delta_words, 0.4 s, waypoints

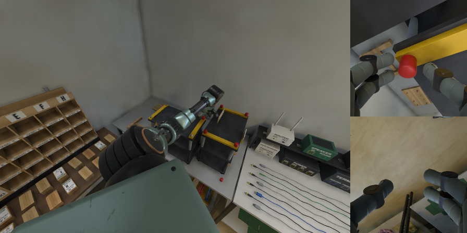R 286 744 -284, 15 98 -9, -22 12 97, 36, tips 0 -27 145, 12 26 147, -12 26 147. L 199 551 649, -7 95 29, -90 7 -44, 34, tips 0 26 145, 12 -25 146, -12 -25 147. Base. Head 65 40. Camera 1695, 0 64 77, 100 0 0

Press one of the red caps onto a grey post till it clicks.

R right 0 tipaway 0 open 1t500500501i500500500m500500500 L left 1 up 1 away 3 tipnear 14 cw 1 tipright 7 close 2t500498500i500502500m500502500 B501500500 E498500
